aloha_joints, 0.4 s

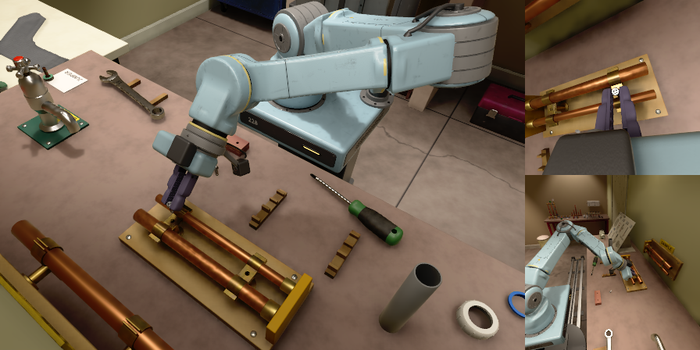R joints 110 -68 88 127 100 68 -84, 582 101 89, 74 2 -67, -9 -99 -13, 9. Torso joints 449. Camera 783 394 530, -55 -37 -75, -59 81 3
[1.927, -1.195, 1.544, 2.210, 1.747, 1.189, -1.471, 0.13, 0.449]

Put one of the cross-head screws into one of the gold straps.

[1.926, -1.224, 1.573, 2.207, 1.819, 1.152, -1.618, 0.00, 0.449]
